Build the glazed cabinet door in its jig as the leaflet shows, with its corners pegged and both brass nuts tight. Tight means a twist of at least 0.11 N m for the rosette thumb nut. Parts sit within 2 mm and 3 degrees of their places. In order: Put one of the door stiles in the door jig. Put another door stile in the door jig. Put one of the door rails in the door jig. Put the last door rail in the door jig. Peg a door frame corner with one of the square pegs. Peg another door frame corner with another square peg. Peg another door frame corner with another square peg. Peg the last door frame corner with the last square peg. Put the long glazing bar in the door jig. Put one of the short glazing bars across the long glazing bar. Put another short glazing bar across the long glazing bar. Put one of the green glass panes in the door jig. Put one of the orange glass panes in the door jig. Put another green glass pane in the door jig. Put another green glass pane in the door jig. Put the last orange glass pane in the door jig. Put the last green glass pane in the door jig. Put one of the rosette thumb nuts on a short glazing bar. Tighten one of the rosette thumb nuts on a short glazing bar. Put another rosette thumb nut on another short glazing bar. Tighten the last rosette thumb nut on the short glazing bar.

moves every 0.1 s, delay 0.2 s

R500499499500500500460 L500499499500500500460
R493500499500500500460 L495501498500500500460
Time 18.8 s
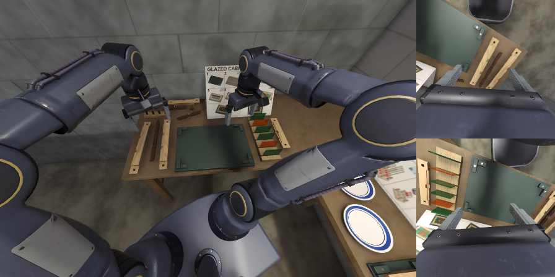C554 R532607353500600500412500453110e562534282 L448600339500600500412500453110e432537262

R484503500500500500460 L488503498500501500460
R469509502500501500500 L476512497500504500500
R456517504500502500500 L464523496500510500500
R446523505501504500462 L455533495501516500462
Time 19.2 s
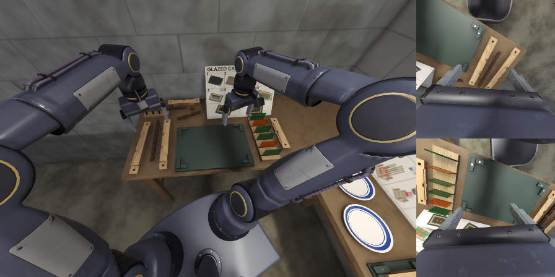C554 R525609354500600500411500454094e560534286 L443602339500600500410500456095e430537262

R443526505501507500500 L452538494501521500500
R441528504500508500500 L452540494500522500500
R441528505500509501500 L455540495500520500500
R441529505501509501500 L463535495500515500500
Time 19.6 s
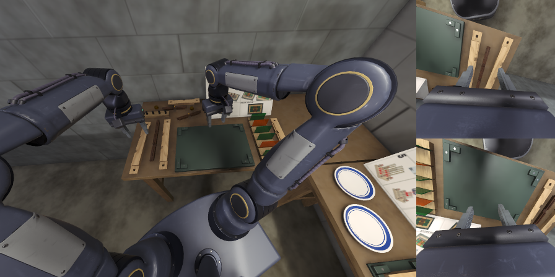C554 R502620356501600500408501462056e552535302 L423617337500600500402500482057e421539261

R442529505501510501500 L474526496
R442530505501510500500 L486515498501502501500
R443529506501509500500 L495506498
R442530506501509501500
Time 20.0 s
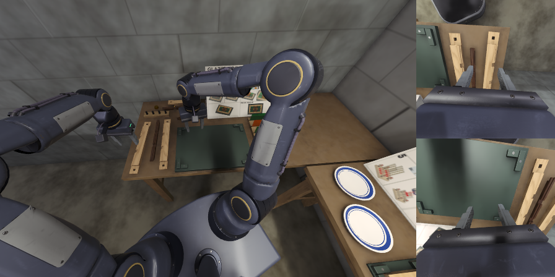C554 R474634359501600500403501477056e536540318 L412630336500600500400500495057e416542263

R444529506501509501500 L500499499500500500500
R444530506501507501500
R447529506501505501500
R457526505
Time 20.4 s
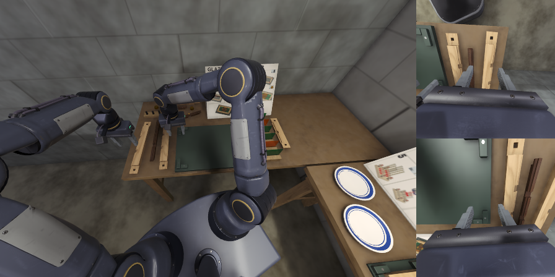C554 R451647361501600500401501488056e514550328 L411630336500600500400500495057e416542263

R469520504
R484511503500501501500
R494504501
hold
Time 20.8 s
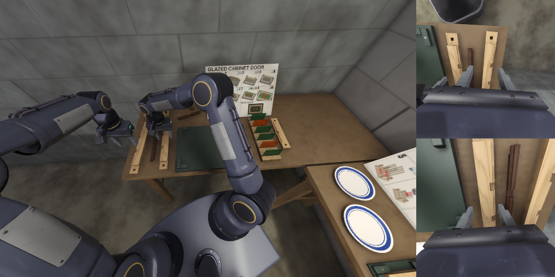C554 R439655363500600500400500490056e501559331 L412630336500600500400500495057e416542263

R501499500501500500500
hold
hold
hold
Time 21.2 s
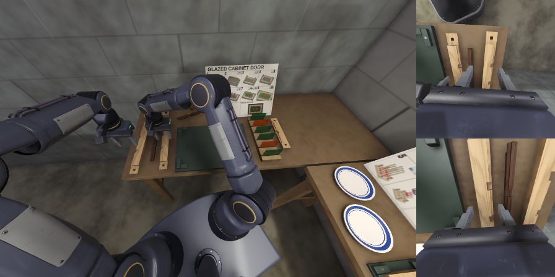C554 R439655363500600501400500490056e501559331 L412630336500600500400500495057e416542263

hold
R501498499 L501499499
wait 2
L501499499
hold
R501502499
R501513499500499500500
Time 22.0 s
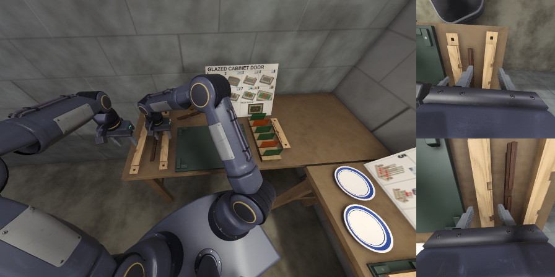C554 R439654363500600501400500490056e501559331 L412630336500600500400500495057e416541263

R501522500
R501522500
R501514499
R501506499 L501499499
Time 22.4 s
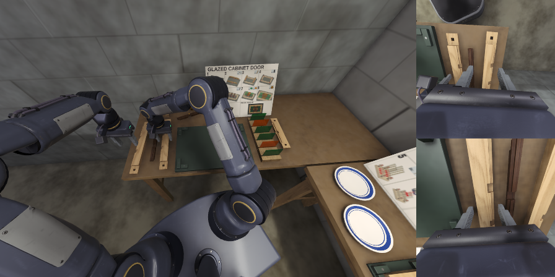C554 R439663363500600501401500489056e499562332 L412630336500600500400500495057e416541262

hold
R500500499
R500499499500500500475
hold
R501499499
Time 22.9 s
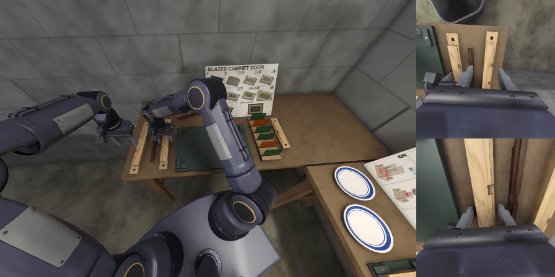C554 R439664363500600501401500489056e498563333 L412630336500600500400500495057e416541263

hold
hold
hold
hold
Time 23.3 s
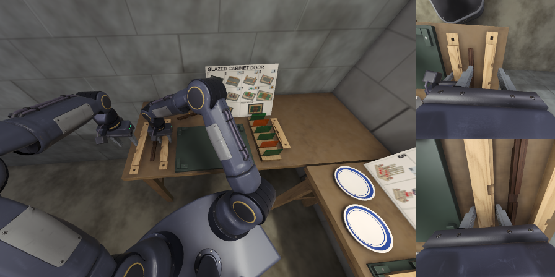C554 R439664363500600501401500489040e499563333 L412630336500600500400500495057e416541263

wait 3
R501496499 L493494503
R502491501 L484490508
R506482506500498500500 L475494515
R513475513500495500500 L473504520
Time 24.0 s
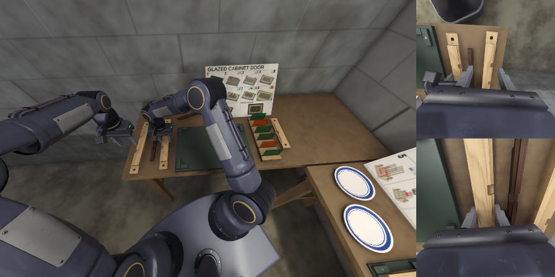C554 R439663363500600501401500489040e499562333 L410628337500600500400500495057e416542263

R525470523500486501500 L482521525
R534469530500475501500 L496536528
R540474527500468501500 L510547529
R543480520500463500500 L516551527
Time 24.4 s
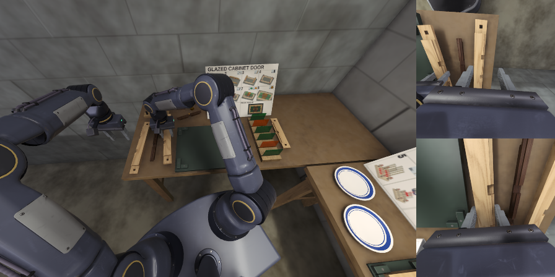C554 R447653370499600501403500475040e510558334 L401633346500600500400500495057e413550274

R546487512500462500500e542495505 L515542519
R548491507500462501500 L510529512
R550494503501461501500 L505515506
R548497500501462501500 L502504501
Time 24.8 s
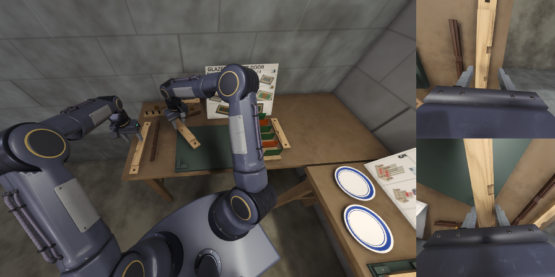C554 R468645378498600500436499424040e528554335 L406653356500600500400500495057e414560286

R550500498501461500500
R550503497501463500500
R551509497501468500500
R546515497500477501500
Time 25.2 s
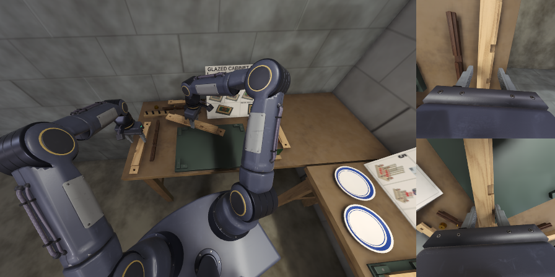C554 R489645378497600500486500401040e544551332 L406655357500600500400500495057e414561287

R533519498500487500500
R516518498
R505511499
R501503499500500500500 L500500499
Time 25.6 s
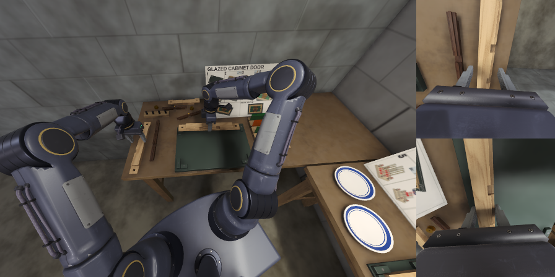C554 R503653378496600500508500400040e552552330 L406654357500600500400500495057e414561287

hold
hold
hold
hold
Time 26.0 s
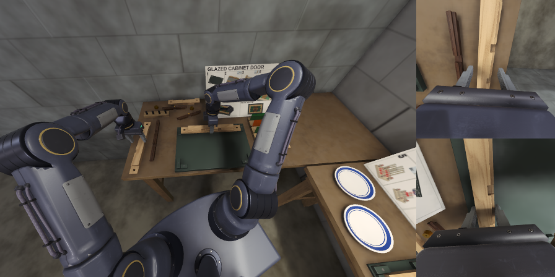C554 R503654378496600500508500400040e552552331 L406655357500600500400500495057e414561287

R499498498 L499499499
hold
R499499499
R499499499
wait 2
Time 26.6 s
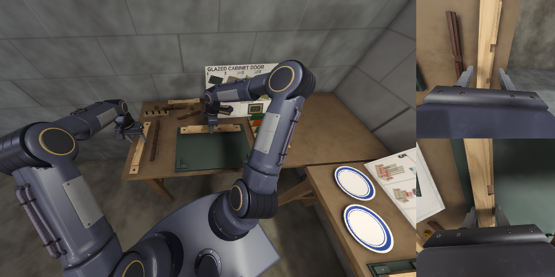C554 R503654378496600500508500400040e552552331 L406655357500600500400500495057e414561287

R500500499
R500502499
R501504499
R501505499
R500505499
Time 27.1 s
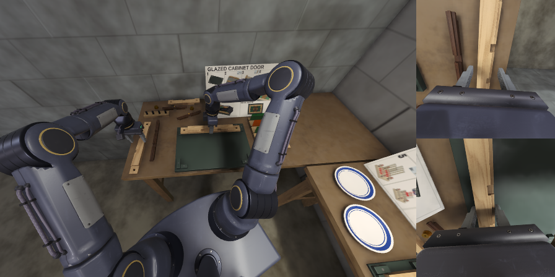C554 R503655378496600500508500400040e552553331 L406655357500600500400500495057e414561287

R500504499
R502502500
R505501500
R504501500500500499500
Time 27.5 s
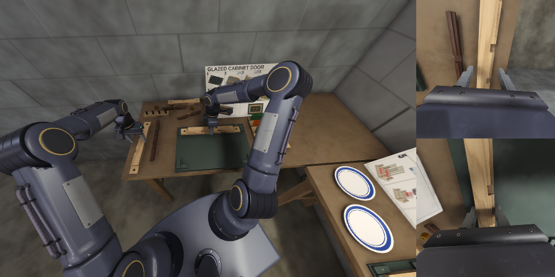C554 R504657378496600500508500400040e551554332 L406655357500600500400500495057e414561287

R503502500500500498500
R502503500501500497500
R501503501
R500502501
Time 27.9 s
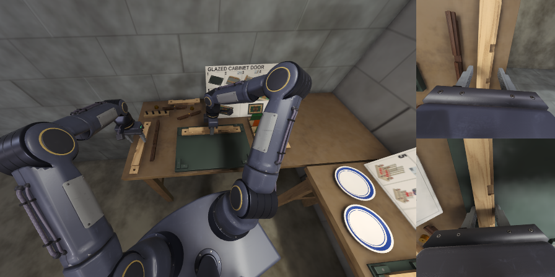C554 R504659378499600500508500400040e551554333 L406655357500600500400500495057e414561287

R500500501501500499500
hold
hold
L500512499
L501523498
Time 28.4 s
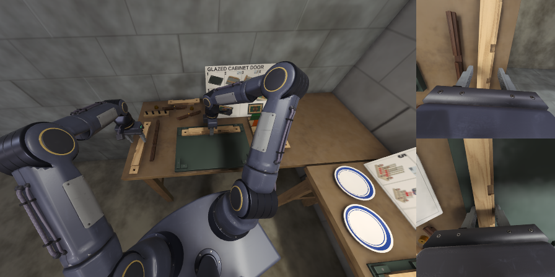C554 R504659379499600500509501400040e550554334 L406655357500600500400500495057e414561287

L501524498
L500516499
L500507499
hold
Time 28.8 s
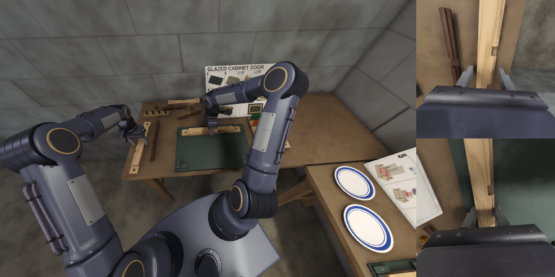C554 R504659378499600500508501400040e550554334 L406663357500600500400500495057e413564290

hold
R500501500500500499510 L500499500500500500475
hold
hold
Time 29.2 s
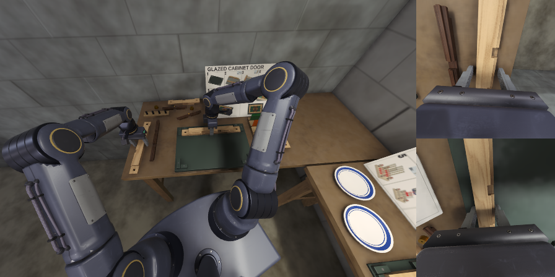C554 R504659379499600500508500400040e550554334 L406664357500600500400500495057e413564290

hold
hold
hold
hold
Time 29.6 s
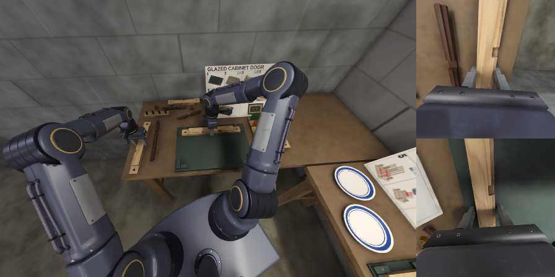C554 R504659379500600500508500400050e550555334 L406664357500600500400500495040e413564290

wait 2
R500494499 L500495498
R500490499 L501491497
R500486499 L505485490501501500500
R500485501501501500506 L510482479500502500500
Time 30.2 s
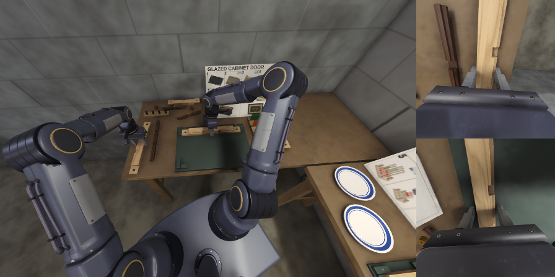C554 R504658378500600500508500400050e550554333 L406662357500600500400500495040e414563289

R501485507500505500500 L517478465500507500500
R500485515500510500500 L524478453500514500500
R500488519500521500500 L530479446500521499500
R500491520500530500500 L533481445500525499500
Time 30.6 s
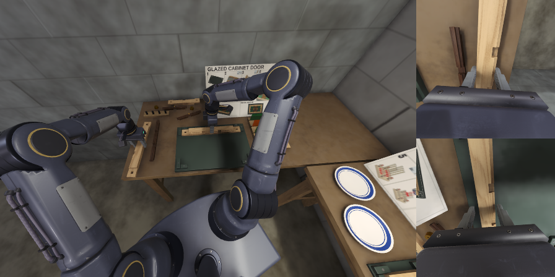C554 R504652382500600500501500400056e550553332 L413654344500600501400500506040e415552278

R501494521500534501500 L538484449500526499500
R501495522500535500500 L544488453501527500500
R501496522500535500500e491508510 L551492458501527500500
R500497522501533500500e492509511 L554495464500526499500
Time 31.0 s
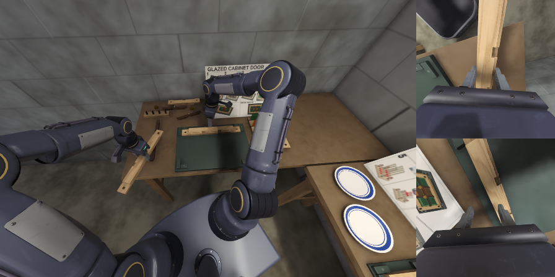C554 R504649391500600500455500410056e546554335 L429648323501600502409500542040e417540261

R501500522501524500500 L556498468500522499500
R500502518500512500500 L552501473500516500500
R500502511500505500500 L541503479500509500500
L528505486
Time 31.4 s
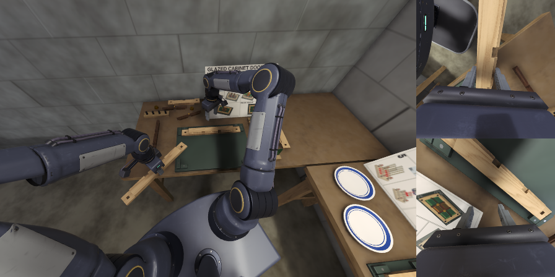C554 R504649401500600500427500431056e543559339 L452647309501600503427499569040e422537256

R500499499 L514503493
hold
hold
hold
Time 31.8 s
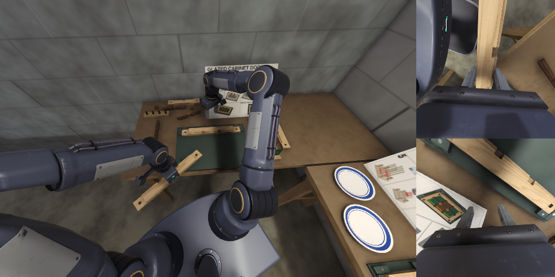C554 R504649402500600500426500432056e542559340 L459649305502600502429499571040e425536258

hold
R500495499e500497500 L500496498e499497500
R500489499e499490500 L500489498e499490500
R500481499e499483500 L500482499e500483500
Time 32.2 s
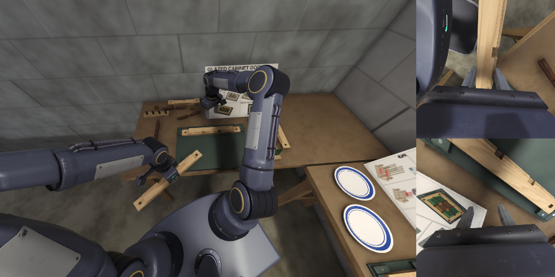C554 R504649402500600500426500432056e542559340 L459649305502600502429500570040e425536257

R500476499e500479500 L500476499e499479498
R499473499e500478499 L500472499e498478496
R499475499e500479500 L500475499e499479498
R500478498e500480501 L500479499e500480500
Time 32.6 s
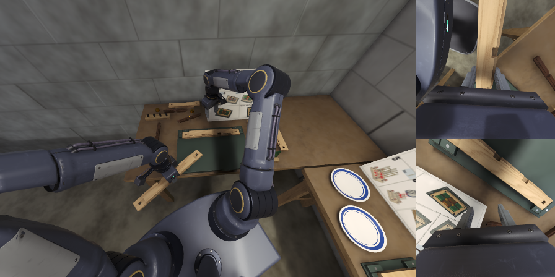C554 R504647402500600501426500432056e542560339 L459647305502600502429500570040e425537256

R500479499e500480501 L500479499e500480501
R500479499e499480501 L500478499e500479500
R500479499e499480501 L499479499e500479501
R500479498e500479501 L499479499e500479501
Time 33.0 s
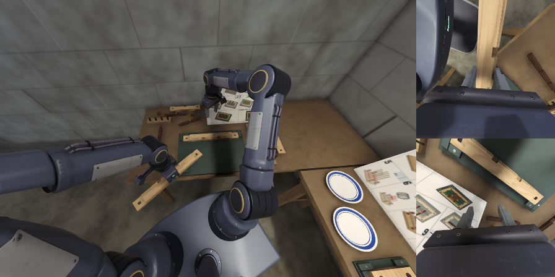C554 R504647402500600500426500432056e542560339 L459647305502600502429500570040e425537256

R500478499e500479501 L500478499e499478501
R500478499e499479501 L500478499e499479500
R500479499e499480501 L500479499e500480501
R499483498e500482502 L500484499e501481504
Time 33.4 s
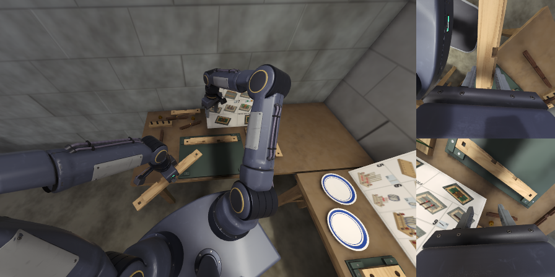C554 R504648402500600500426500432056e542560339 L459647305502600502429500570040e425537256

R499491499e500488503 L500491498e501487505
R500497499 Le500495503
hold
L500498499
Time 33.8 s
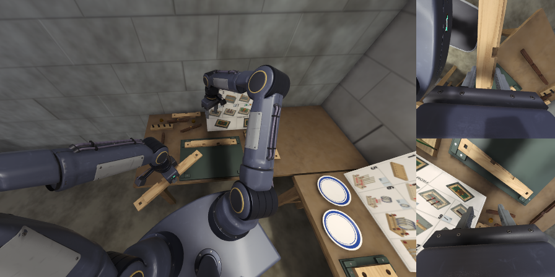C554 R504650402500600500426500432056e542559340 L459649305502600502429500570040e425536258

hold
hold
B501500497
B503500488
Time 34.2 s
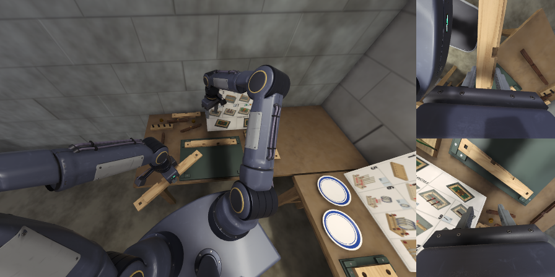C554 R504649402500600500426500432056e542559340 L459649305502600502429500570040e425536258

B505500475
B507500462
B510499451
L500499499 B512499443
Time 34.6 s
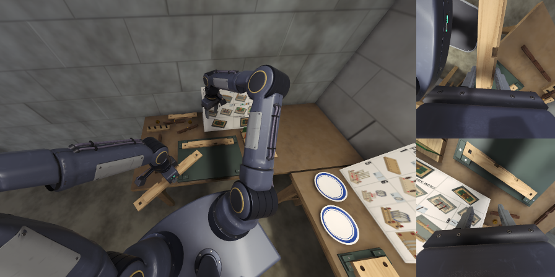C554 R504649402500600500426500432056e542559340 L459649306502600502429500570040e425536258

B514499433
B515499427
B516499424
B516499420
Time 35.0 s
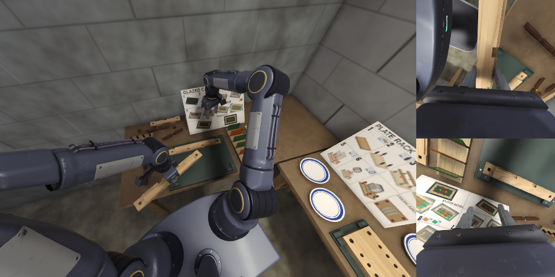C554 R504649402500600500426500432056e540559340 L459649305502600502429500570040e425537255

B516498420
B516498423
B515499430
B514499435
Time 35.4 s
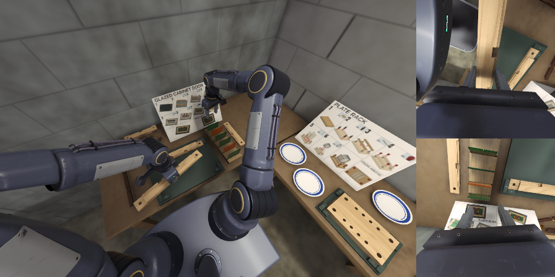C554 R504649401500600500426500432056e540559340 L459649305502600502429500570040e425536255

B512499443
B509499454
B507500465
B505500476
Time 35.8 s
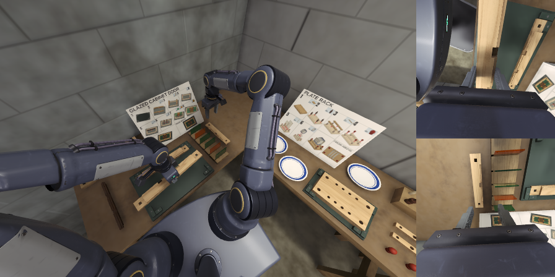C554 R504649401500600500426500432056e542559339 L459649305502600502429500570040e425536257

B502500489
hold
hold
hold
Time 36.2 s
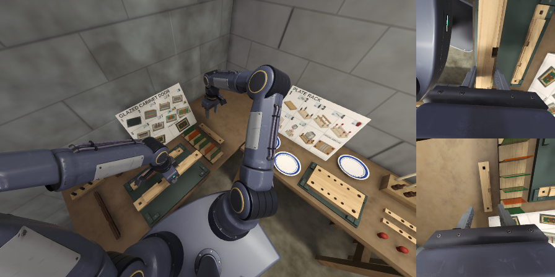C554 R504649401500600500426500432056e542559339 L459649305502600502429500570040e425536257

hold
R500507499 L500508499
R501517498 L499520499
R502536499 L499539499
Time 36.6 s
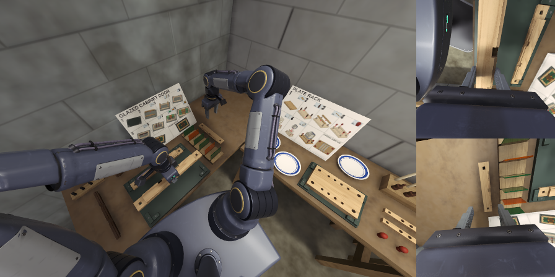C554 R504651402500600500426500432056e542560340 L459652306502600502429500570040e425537259

R501552499500499500500 L499554499
R501562499 L499563499
R502562499 L499561499
R502550498 L500547498
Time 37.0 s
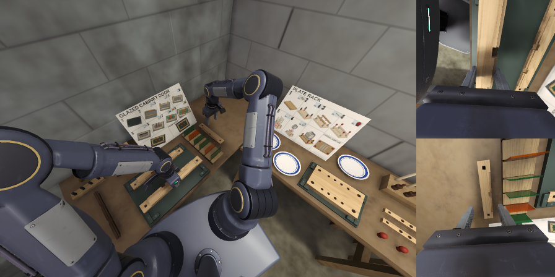C554 R505674402500600500427500432056e540568346 L459675306502600502429500570040e432544276

R501533498 L500529498
R500516498 L499514498
L499504499
hold
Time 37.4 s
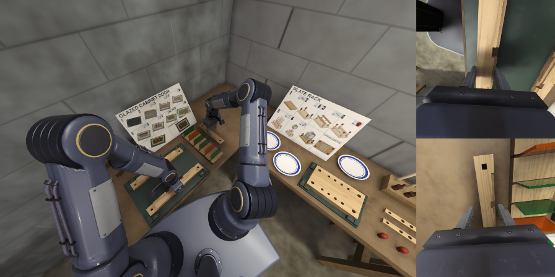C554 R505687401500600500427500432056e538576351 L459686305502600502429500570040e440553287

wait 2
L500501499
L500504499
L500505498
L500505498500501500500
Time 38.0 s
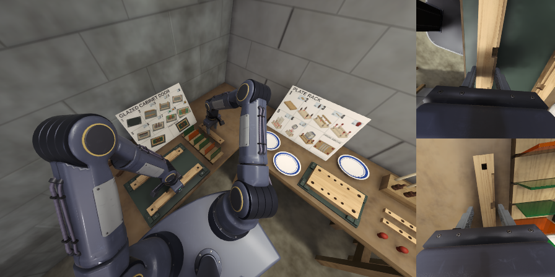C554 R505687401500600500427500432056e538576351 L459687305502600502429500570040e441554288

L500505498
L499504498
L498502497
L497501496
